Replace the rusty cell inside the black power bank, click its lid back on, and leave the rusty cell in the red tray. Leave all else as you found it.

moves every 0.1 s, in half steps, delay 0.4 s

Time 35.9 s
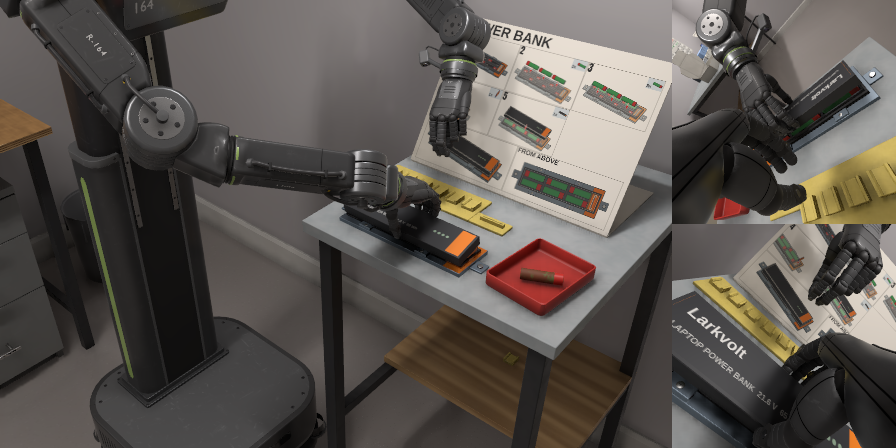C534 R528670500515597518565477572052t512508605i517572605m503572605r489572602l477567591e439607465 L547651531512599493547500588019t512477605i519446605m506445606r492466555l482467550e521587616

R501514504479500518500
R498518500
R496522499
R495526497
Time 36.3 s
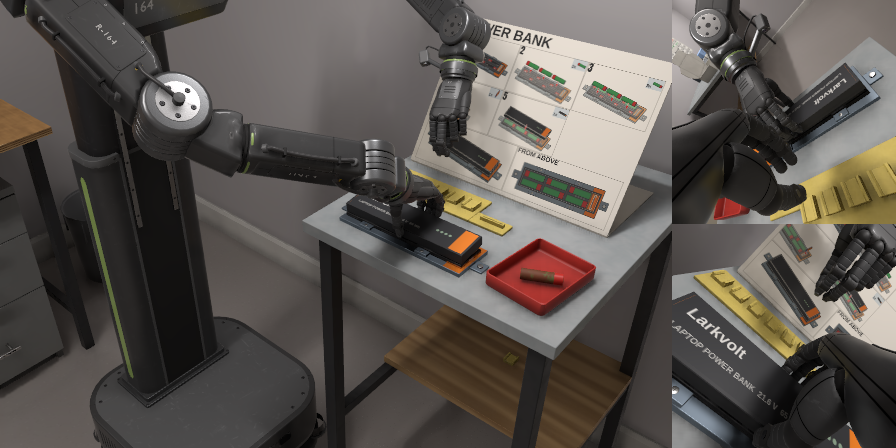C534 R529670501508599510567487573052t512507604i517572605m503572605r489572602l477567591e445602466 L547651531512599493547500588019t512477605i519446605m506445606r492466555l482467550e521587616

Rt504539490m500489499
hold
R495512497
R495504497
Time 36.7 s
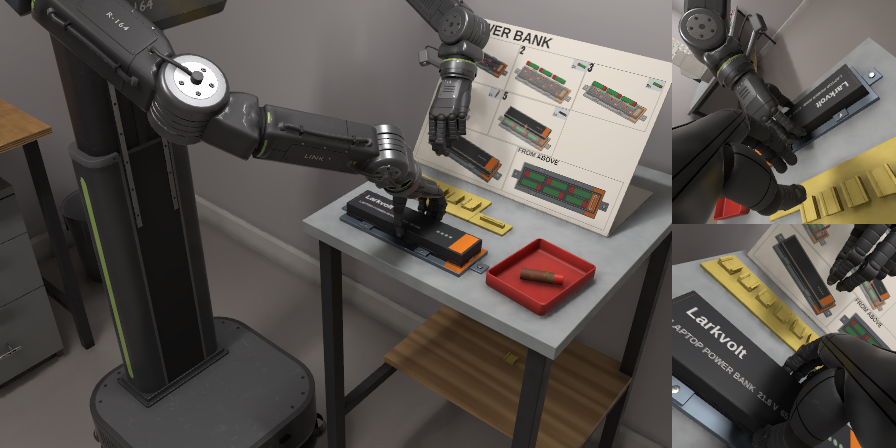C534 R530672502500600501567499574052t512507604i517571605m503571605r489572602l477567591e449599470 L547651531513599493547500588019t512477605i519446605m506445606r492466555l482467550e521587616

R495498497
R493494497
R494494499
R496494499
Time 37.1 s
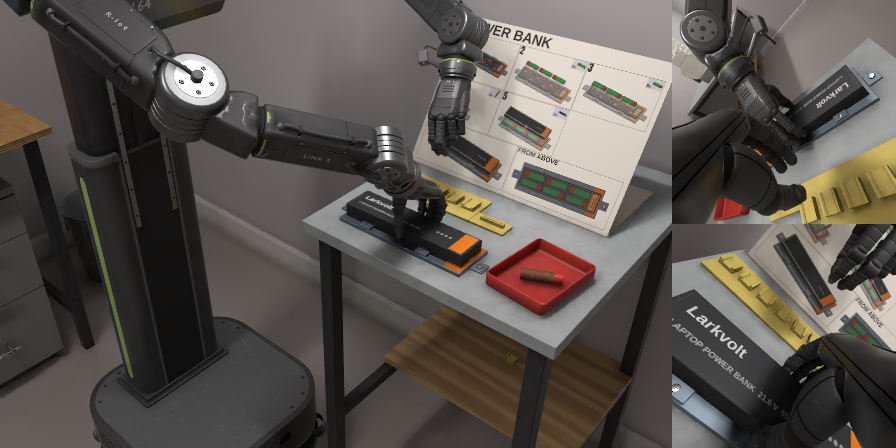C534 R530672502500600501567499574052t513506604i517571605m503571605r489571602l477567591e450599471 L546651531513599493547500588019t512477605i519446605m506445606r492466555l482467550e521587615

hold
hold
R496496499t501520497i500489499m500494499r500497500 Lt500504500i501495500m500496500
R494496499500502500500t500499500i500499500m500499500r500499500 Lt500510500i501489500m500490500
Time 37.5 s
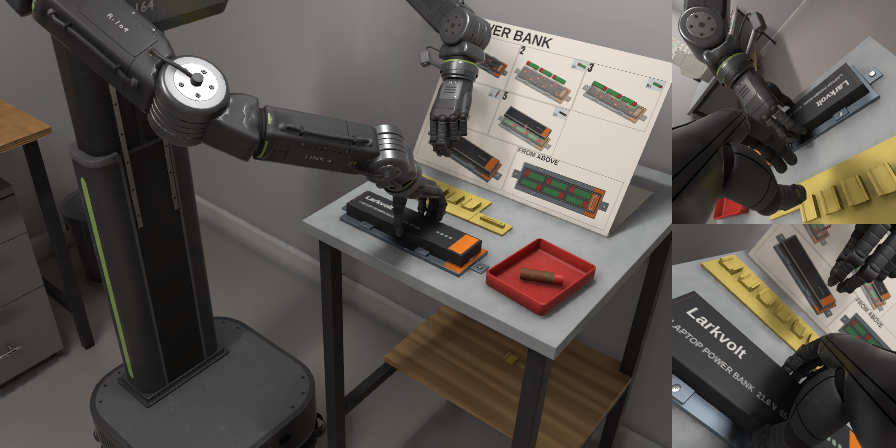C534 R530672502500600501567500574052t513507604i517571605m503572605r489572602l477567591e449600469 L547652531512599493547500588019t512477605i519446605m506445606r492466555l482467550e521587616

Ri500501500m500501500r500501500l500501500 Lt500514500i500485500m500485500
Rt500498500i500501500m500501500r500501500l500502500 Lt500514500i500486500m500486500
R496496499t500498500i500501500m500502500r500502500l500503500
R496496499t500498500i500502500m500502500r500502500l500504500
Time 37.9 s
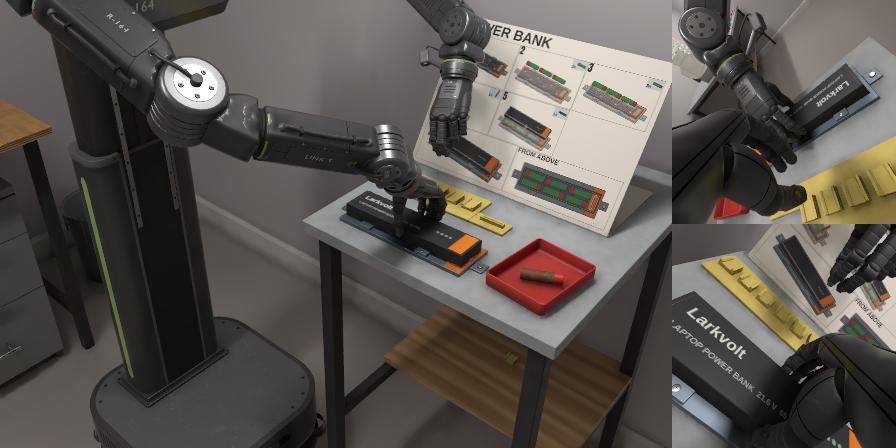C534 R530671501500600501567500574053t513507604i517572605m503572605r489572603l477567591e449599468 L547651531512599493547500588023t512479605i520443605m506443606r492466555l482467550e521587616

R496492499t500492500i500508500m500508500r500508500l500511498
R496484501t500489500i500514499m500513500r500513499l500514496
R498464500t500490500i500509500r501510499l500512496
R498444500m500504500
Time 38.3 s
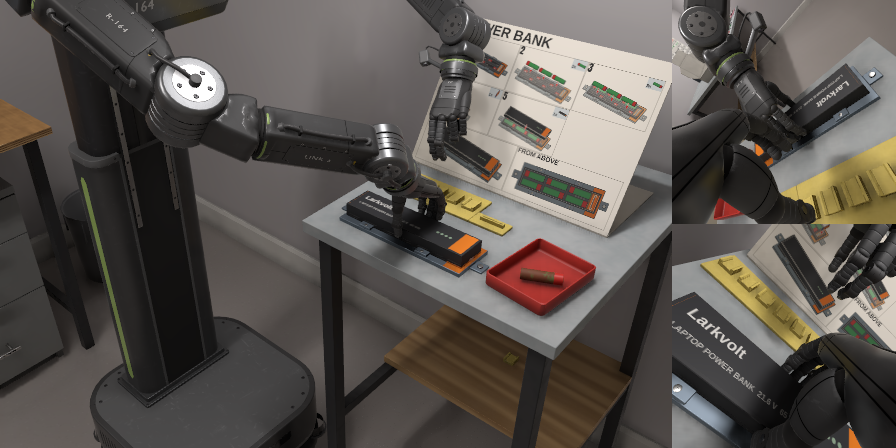C534 R529671501500600501568500574059t512504604i517575605m503575606r489575603l477569591e448599468 L547651531512599493547500588053t512493605i520428606m506428606r492466555l482467550e521587616

R496426501t500499500i500498501m500499500r501500500
R496416501r500499500e500460455
R496420499e503460461
R496432501
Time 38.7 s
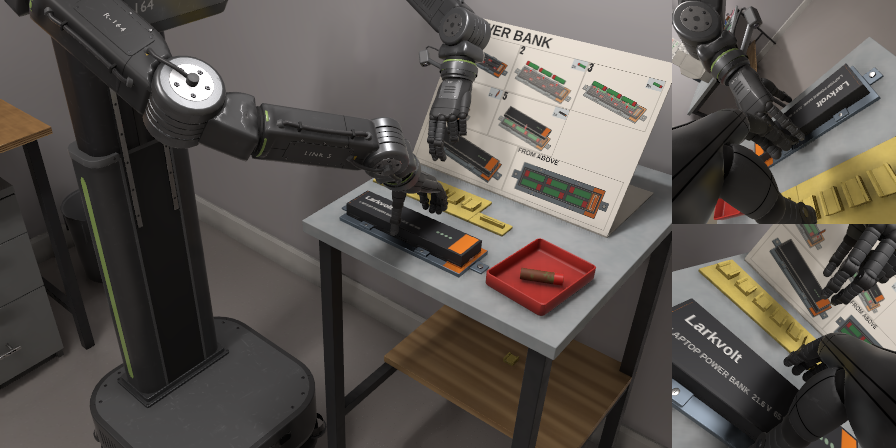C534 R529668501500600501568500574081t512493604i517587605m503588606r489587602l477584588e448599466 L547651531512599493547500588055t512495605i520427605m506427606r492466555l482467550e521587616

R496456501
Rm500500499
hold
hold
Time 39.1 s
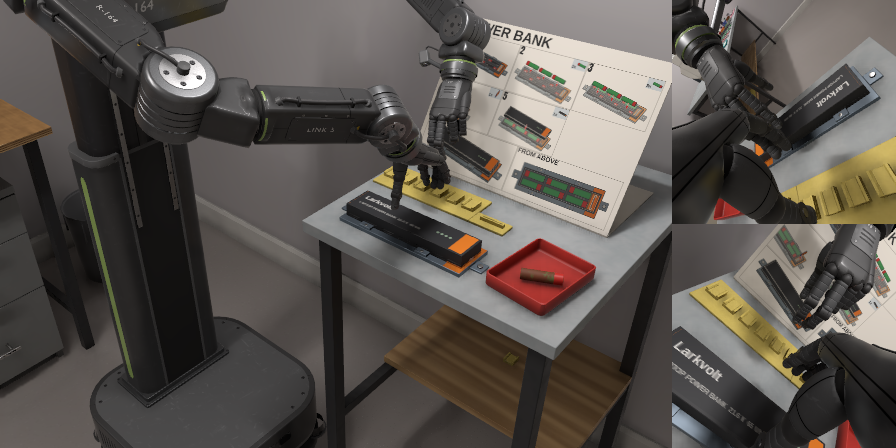C534 R529655501500600500568500574081t512493604i517585606m503586606r490586602l477585587e448593459 L547651531512599493547500588055t512495605i520427605m506427606r492466555l482467550e521587616

hold
hold
hold
hold
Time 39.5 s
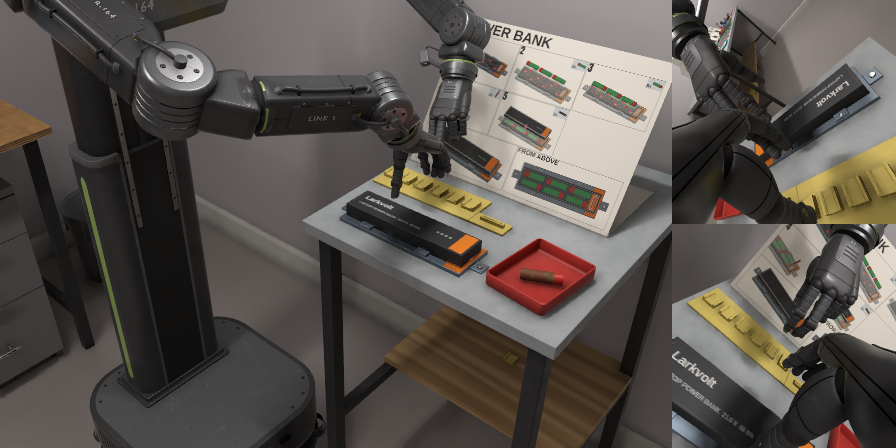C534 R529651501500600501568500574080t512493604i517585606m503586605r490586602l477585587e448590457 L547651531512599493547500588055t512495605i520427605m506427606r492466555l482467550e521587616

hold
hold
hold
hold
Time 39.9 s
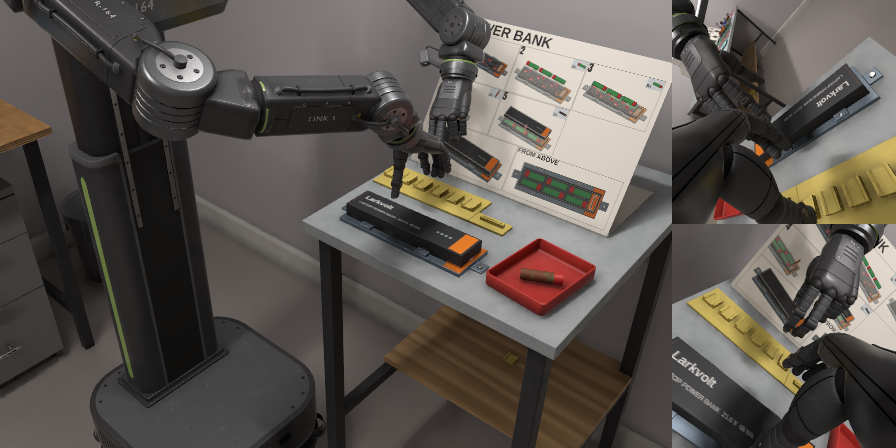C534 R529651501500600501568500574080t512493604i517585606m503586605r490586602l477585587e448590457 L547651531512599493547500588055t512495605i520427605m506427606r492466555l482467550e521587616

hold
hold
hold
hold
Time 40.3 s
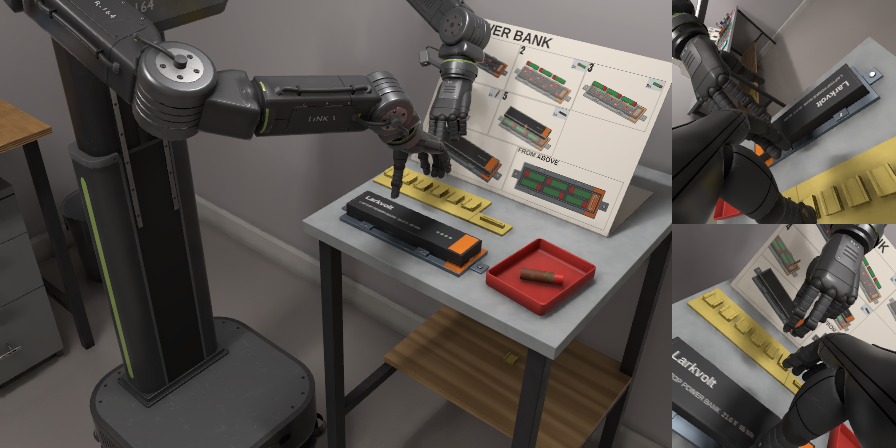C534 R529651501500600501568500574080t512493604i517585606m503586605r490586602l477585587e448590457 L547651531512599493547500588055t512495605i520427605m506427606r492466555l482467550e521587616

done
